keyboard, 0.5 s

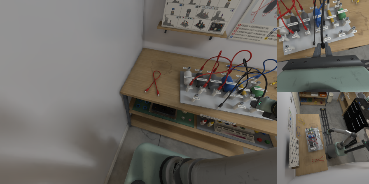R 543 434 250, 29 75 60, 91 -2 -42, 14. Base. Camera 1422, 0 80 59, 100 0 0

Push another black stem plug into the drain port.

> d48 f35 w57 i10 e6 l5 x14
